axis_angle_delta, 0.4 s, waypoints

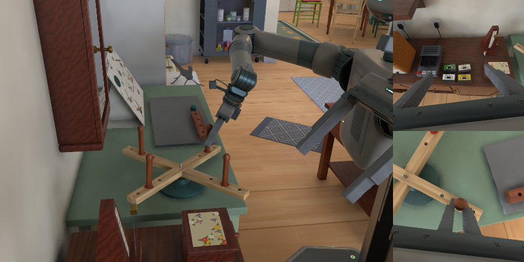R 551 -161 91, 42 2 -91, -19 -98 -10, 16. L 359 499 408, 65 20 -73, 31 -95 2, 128. Base. Camera 555 1034 743, 3 -89 -46, -100 -4 1

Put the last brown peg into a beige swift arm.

right position: 0.2 0.2 1.6; rotation: -0.83 0.56 0.01 4.9; gripper: 0.0
left position: 0.1 0.0 0.0; rotation: 0.95 -0.30 -0.10 0.1
base: 0.0 0.0 0.0
